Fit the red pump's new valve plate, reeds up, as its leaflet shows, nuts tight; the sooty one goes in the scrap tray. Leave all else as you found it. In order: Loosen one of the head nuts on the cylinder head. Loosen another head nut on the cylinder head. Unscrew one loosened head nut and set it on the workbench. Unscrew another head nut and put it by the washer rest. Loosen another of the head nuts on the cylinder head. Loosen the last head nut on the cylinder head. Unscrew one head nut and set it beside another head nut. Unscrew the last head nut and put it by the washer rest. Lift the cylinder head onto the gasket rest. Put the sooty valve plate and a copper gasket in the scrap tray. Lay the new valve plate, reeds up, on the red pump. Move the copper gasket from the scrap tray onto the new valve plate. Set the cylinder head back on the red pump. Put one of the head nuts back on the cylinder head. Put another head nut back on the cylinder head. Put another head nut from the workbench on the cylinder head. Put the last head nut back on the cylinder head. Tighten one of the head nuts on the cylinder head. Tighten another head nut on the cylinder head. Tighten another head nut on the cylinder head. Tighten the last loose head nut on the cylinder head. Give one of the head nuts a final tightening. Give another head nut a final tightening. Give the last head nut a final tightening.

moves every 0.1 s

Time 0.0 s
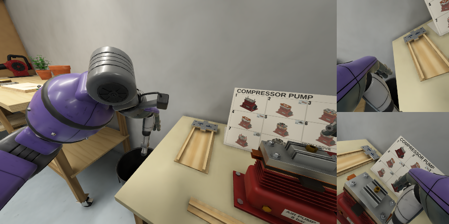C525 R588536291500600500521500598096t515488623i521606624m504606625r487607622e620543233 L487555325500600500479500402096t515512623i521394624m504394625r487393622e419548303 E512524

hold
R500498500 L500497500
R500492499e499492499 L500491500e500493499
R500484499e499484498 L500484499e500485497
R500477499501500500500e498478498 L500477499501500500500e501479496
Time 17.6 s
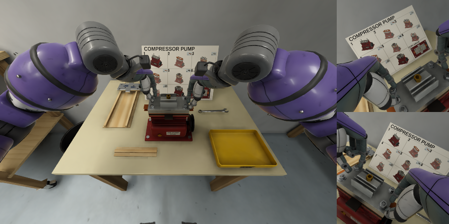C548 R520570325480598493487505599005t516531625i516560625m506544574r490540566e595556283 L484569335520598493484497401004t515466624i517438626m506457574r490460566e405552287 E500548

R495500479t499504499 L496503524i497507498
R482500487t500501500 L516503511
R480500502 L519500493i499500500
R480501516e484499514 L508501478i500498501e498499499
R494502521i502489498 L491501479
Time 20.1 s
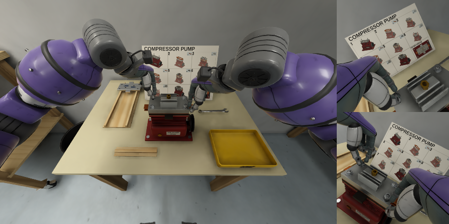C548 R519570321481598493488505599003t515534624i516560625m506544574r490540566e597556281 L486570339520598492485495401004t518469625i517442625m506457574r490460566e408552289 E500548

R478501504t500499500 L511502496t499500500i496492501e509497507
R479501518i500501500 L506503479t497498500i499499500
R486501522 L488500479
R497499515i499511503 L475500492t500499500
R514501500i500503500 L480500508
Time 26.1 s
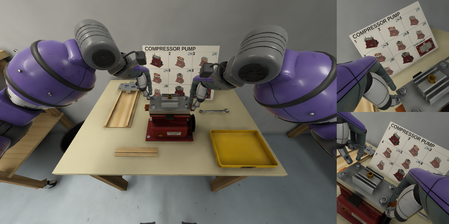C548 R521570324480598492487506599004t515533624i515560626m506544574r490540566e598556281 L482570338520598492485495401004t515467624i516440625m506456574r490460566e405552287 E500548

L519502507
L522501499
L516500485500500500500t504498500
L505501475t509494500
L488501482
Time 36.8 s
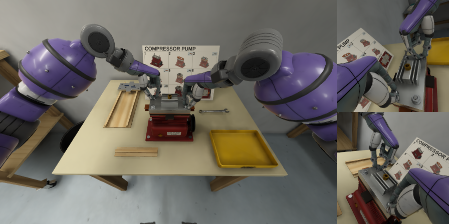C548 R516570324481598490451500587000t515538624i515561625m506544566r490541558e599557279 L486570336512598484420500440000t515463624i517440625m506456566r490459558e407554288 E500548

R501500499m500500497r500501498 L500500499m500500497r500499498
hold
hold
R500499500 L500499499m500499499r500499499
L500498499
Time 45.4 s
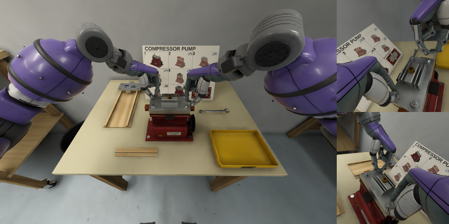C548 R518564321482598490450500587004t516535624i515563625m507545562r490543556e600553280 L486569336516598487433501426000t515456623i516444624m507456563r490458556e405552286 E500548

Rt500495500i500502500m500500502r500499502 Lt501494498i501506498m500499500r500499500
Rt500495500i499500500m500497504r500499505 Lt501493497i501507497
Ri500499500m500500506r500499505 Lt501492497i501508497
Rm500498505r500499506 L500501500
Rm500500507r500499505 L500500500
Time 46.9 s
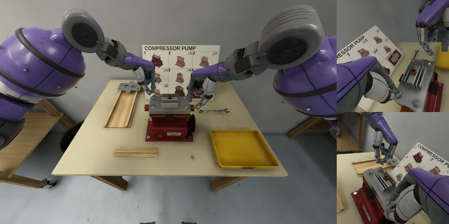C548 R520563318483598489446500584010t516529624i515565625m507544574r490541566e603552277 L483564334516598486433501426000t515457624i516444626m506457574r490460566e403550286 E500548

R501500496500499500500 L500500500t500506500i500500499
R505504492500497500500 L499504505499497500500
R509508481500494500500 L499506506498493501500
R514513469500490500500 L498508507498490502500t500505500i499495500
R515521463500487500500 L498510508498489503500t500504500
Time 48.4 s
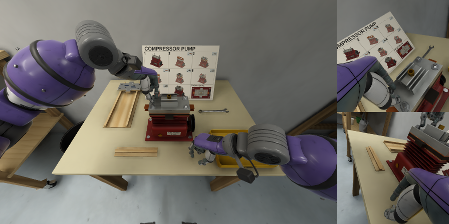C548 R525608290485598485430500571010t516529624i515565625m507544574r490541566e616563245 L486570332517598487458496410004t516466624i516438626m506456575r490460566e404552286 E500548

L487500521500494501500t499501500i499502499e500497501
R498502501 L496500528500491501500i499501499
L505500520i497496500
L514503499500497500500i498497500
L510501482501495501500t501495499i499499500
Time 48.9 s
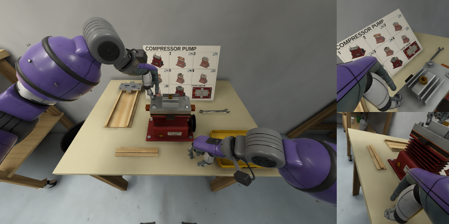C548 R525610290485598485430500571010t516529624i515565625m507544574r490541566e617564244 L488570338518598488465495406009t512472625i516440625m506456575r490460566e409551289 E500548

L498501477501493501500t503493499
L482500488500495500500t501497500
L478501503499497500500t501500500
L484501520499494501500t500501500i499501500
L492501529500491502500i497501500
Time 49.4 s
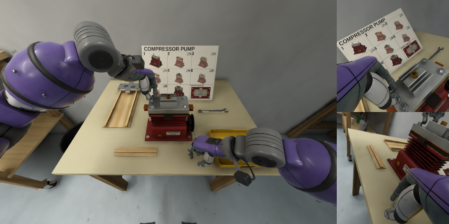C548 R525610290484598486430499571010t516529624i515565625m507544574r490541566e615564245 L485570334520597489471495404001t515467624i519444624m506456575r490460566e404552287 E500548

L502500523i496495501
L507502506500494501500i496490502
L509502485500494500500i499497500
L499502477500493500500t499495499i500499500
L485500485
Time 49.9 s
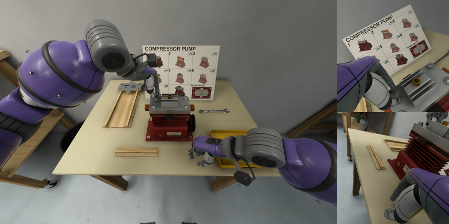C548 R525610290485598485430500571010t516529624i515565625m507544574r490541566e616563245 L488570333520598492483496401006t515467624i515437626m506456575r490460566e408552289 E500548

L477500498500498501500t500499500i500503500e482496488
L477501511i500507499e487494492
L479501517t500501500i498510498
L488501510i499515497
L498499503i499503499
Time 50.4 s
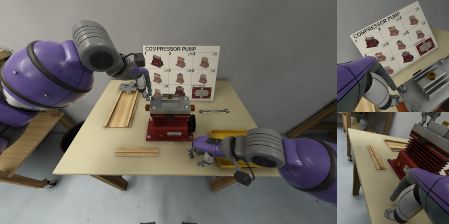C548 R525610290485598485430500571010t516529624i515565625m507544574r490541566e617564245 L481570336520598492485495401003t515467624i516441625m506456575r490460566e405551286 E500548

L502499500500500500500i499499500
Li500497500
hold
hold
L501500501
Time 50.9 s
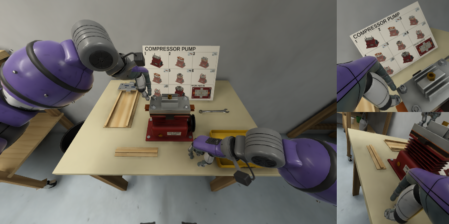C548 R525610290485598485430500571010t516529624i515565625m507544574r490541566e616564245 L481570336520598492485495401004t515467624i516440625m506456575r490460566e404551286 E500548

hold
L500501501
hold
hold
R500504501 L501499500500503500500t500501500i499498500
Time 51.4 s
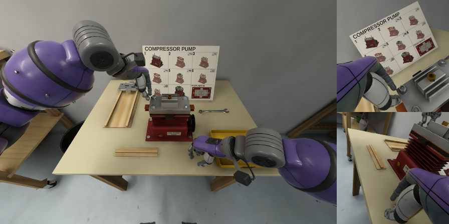C548 R525610290485598485430500571010t516529624i515565625m507544574r490541566e616564245 L481570337520598493485495401004t515467624i516440625m506456575r490460566e404551286 E500548

R500508501 L503498500501507500500t500504500i499496500
R500511501 L504497500502513499500
R500510502 L506498500502517499500i500497500
R500510502 L508500500502518499500
R501509502 L509503501502517499500
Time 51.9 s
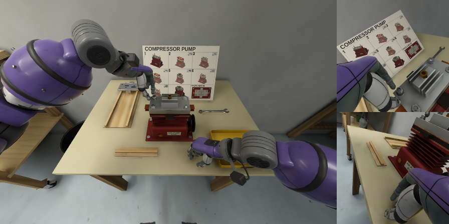C548 R525615291485598485430500571010t516529624i515565625m507544574r490541566e615566244 L483569337519598491462498407010t515471624i516436625m506456575r490460566e404552286 E500548

R501506501 L507504501501512499500
L504503500501508500500
L502502499501505500500
L501501500
hold
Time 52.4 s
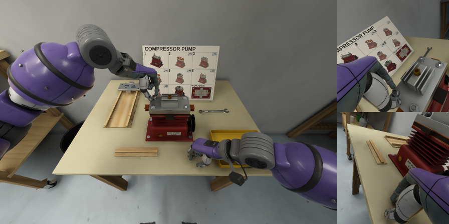C548 R526616291485598485430500571010t516529624i515565625m507544574r490541566e615566244 L486571337518598490450500414010t515471624i516436625m506456575r490460566e404553286 E500548

Lt500498500i500500501
Lt500496500i500503500
Li500503500
Lt500496500i500505500
Lt500497500i500504500
Lt500497500i500504500
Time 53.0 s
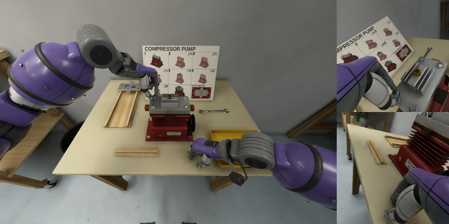C548 R526616291485598485430500571010t516529624i515565625m507544574r490541566e615566244 L486571337518598490450500414003t515466624i516440626m506456575r490460566e404553286 E500548

Lt500501500i500501500
Lt500495498i501506498m500500499r500500499
Lt501490497i502511496m500500497r500500497
Lt501486496i502514495
Lm500500497r500500497
Lt501487496m500500497r500500497
Lm500500497
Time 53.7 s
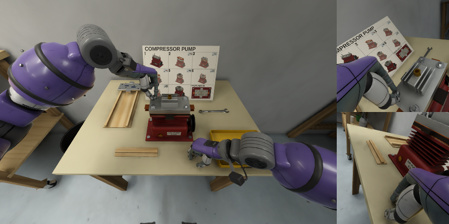C548 R526616291485598485430500571010t516529624i515565625m507544574r490541566e615566244 L486571337518598490450500414001t515465624i516442625m506456570r490460562e404553286 E500548

Lm500500497r500500497
Lm500500497r500499497
hold
R501499501500499499500 Lm500500497r500499497
R502498502 L500499500
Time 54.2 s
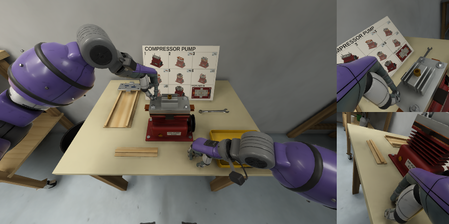C548 R526616291486598485429500571010t516529624i515565625m507544574r490541566e615566244 L486571337518598490450500414001t515465624i516442625m507456566r490459557e404553286 E500548

R502498503 L500498500
R503498503 Lm500500497r500499499
R503498503
R503498503
R502498503
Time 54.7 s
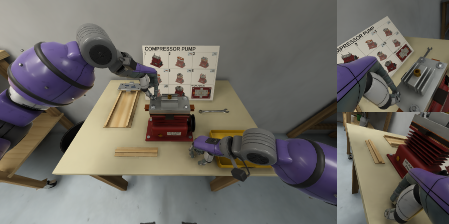C548 R527615293486598485429500571010t516529624i515565625m507544574r490541566e616565244 L486570337518598490450500414001t515465624i516442625m507456563r490458556e405553286 E500548

R503498503 L500498500
R503498503
R503498503
R502497502 L500497500
R502495501 L499494499
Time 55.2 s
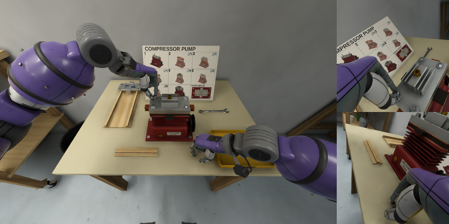C548 R529614294486598485429500571010t516529624i515565625m507544574r490541566e616563245 L486570337518598490450500414001t515465624i516442625m507456563r490458556e405553286 E500548

R504489503 L497485497
R506484505 L491481493499501500500t501491497m500499500r500499500
R507482506e506486503 L477485484499505500500t501494498i502508497
R506484505e505487503 L462495474499509500500
R497504498e498504499 L508502506500498500500t499502502i499498502m499501512r500503510
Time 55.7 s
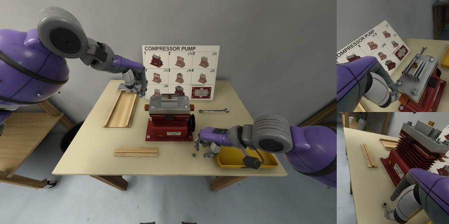C548 R532606297486598486429500571010t516529624i515565625m507544574r490541566e619558246 L475563330517598489445500417000t516459622i518448624m507455563r490457556e397549281 E500548

Lt499501502i499498502
Li499500502
Lt500497501i500504500m500500503
L498500498t501496499i501505498
R500497500 L499502501t501494498i501506497m500500499
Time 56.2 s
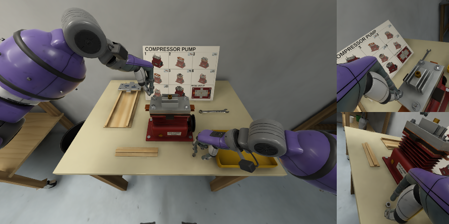C548 R530609296486598485429500571010t516529624i515565625m507544574r490541566e618561245 L483564335518598489449500414000t515459625i517448626m506457575r490460566e403550286 E500548

R501489502 L499508507498501501500t500498498i500502498
R500477504 L496513510496502502500t500501500i500499500
R499463506 L496515509t500508500i499492500m500500501
R499452507 L499514507498500501500
R500446507 L505508508499496500500
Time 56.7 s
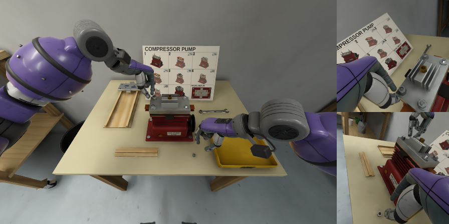C548 R530592298486598486429500571010t516529624i515565625m507544574r490541566e618557249 L482571339516598485448495415002t515465624i516441625m506456575r490460566e404552286 E500548

R499445510 L511502507500494500500
R498446514 L518500500
R496452519499502500500i500499500 L518500489500497500500
R494460525499509500500 L508500478500495500500t504498500
R493473530499516500500t499501500i500498500 L495500477501494500500t509495500
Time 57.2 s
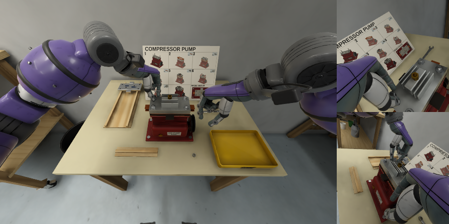C548 R528567308485598486436501577010t516529624i515564626m507544574r490541566e612553264 L487571335517598487456495410005t514468624i516440625m506456575r490460566e407552288 E500548

R491482536499521499500t500506499i501494499m500500499r500500499 L481500489500495500500t503497500
R488489540499524499500t499503500i500498500m499500500r500499500 L479500506500497500500
R486493544499525499500t500504499i500495499m499500499r500500499 L487501521500494500500t499500500i499502500
R486496545498525499500t500498500i500501500m500499500r500500501 L495501529500491501500i497501500
R486499542498523499500t500501500i500498500r499500500 L504500522
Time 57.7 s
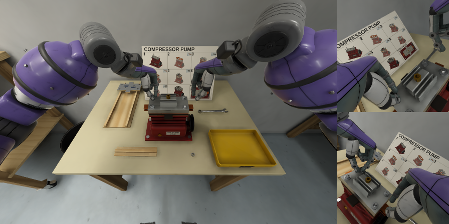C548 R522562330480598490474505596004t515533624i516560625m506544574r490540566e599552282 L485570339519598488463496407005t517470625i517444624m506456575r490460566e406553288 E500548

R488502535499518499500t501505499i501495499m500500499r500500499 L506502507500494502500i496489503
R493509521501510499500t501511497i502490497m500500497r500500497 L505502485500494500500i499497501
R499513509501505499500t500499501i500502501m500500501r501500500 L496500477501493500500t498492498
R500509502r500500501e503502498 L483499487501495500500
R499503500m500500502 L477500501t500499500i501504499e484495489
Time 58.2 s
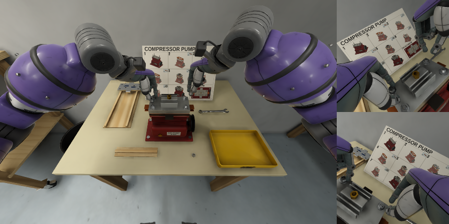C548 R520566337481598492487506599002t515534624i516559626m506543574r490540566e592552286 L484570333520598491472496404009t515466624i515428628m506456575r490460566e405553286 E500548

L480501512t500501500i500511497
Rt500499500 L490500514i501512497
L498500510t500501500i500503499
Li500499500
hold
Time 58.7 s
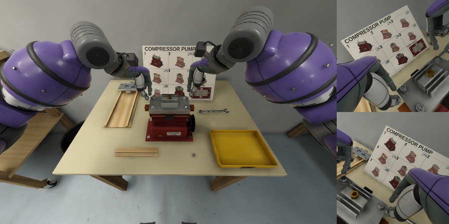C548 R520566337481598492487505599004t515533625i516560626m506543574r490540566e593552286 L480571338519598490472496404004t515467624i516441625m506456575r490460566e403552285 E500548

L499500500
hold
Lt500501500i499498500
L501500500500498500500
L502499499501495500500t500502500i499497500
L504498499502490500500t500502500
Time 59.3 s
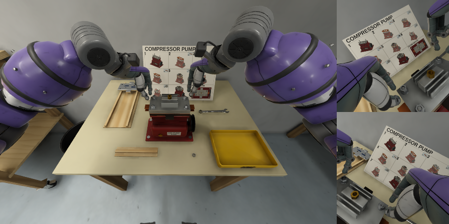C548 R520566337481598492487505599004t515533625i516560626m506543574r490540566e593552286 L481570338520598491475496403006t515468624i515439625m506456575r490460566e403552285 E500548

L505497498502486500500t500502500
L505498498502485500500t501502500i500497500
L505499498502487500500
L507501498502492500500
L510504498t500501500
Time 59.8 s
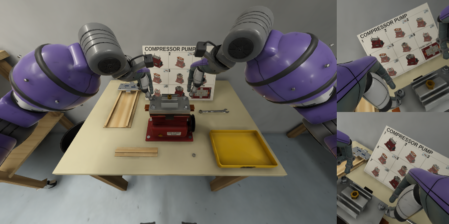C548 R520566337481598492487505599004t515533625i516560626m506543574r490540566e593552286 L483570337521598499497500400010t515471624i516436625m506456575r490460566e407553288 E500548

L508505499500499500500
L504503499
hold
Lt500499500i500499500
Lt500496500i500503500
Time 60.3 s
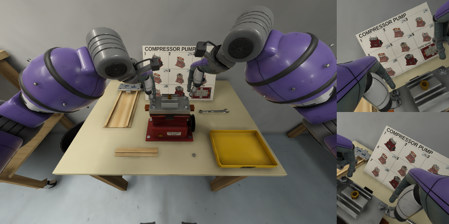C548 R520566337481598492487505599004t515533625i516560626m506543574r490540566e593552286 L486571337521598499498500400010t515471624i516435625m506456575r490460566e409554289 E500548

hold
Lt500496500
Lt500496500i500503500
hold
Lt500497500i500503500
Lt499501500i500503500
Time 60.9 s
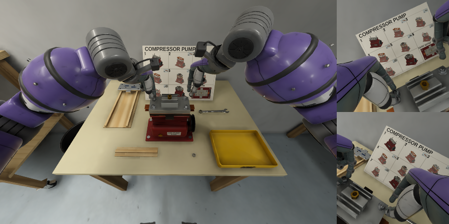C548 R520566337481598492487505599004t515533625i516560626m506543574r490540566e593552286 L486571337521598499498500400003t515466624i516439625m506456575r490460566e409554289 E500548

Lt500497499i500502499m500500499
Lt500491497i501507497m500500497r500500498
Lt502485495i502511496r500500497
Li502511496m500500497
Lm500500497r500500497
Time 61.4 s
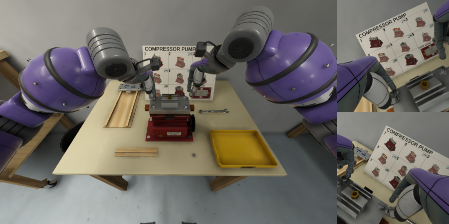C548 R520566337481598492487505599004t515533625i516560626m506543574r490540566e593552286 L486571337521598499498500400001t515464624i516441625m506456572r490460563e409554289 E500548

Lm500500497r500500497
Lm500500497
Lm500500497r500500497
L500499500
Lm500500497r500499497
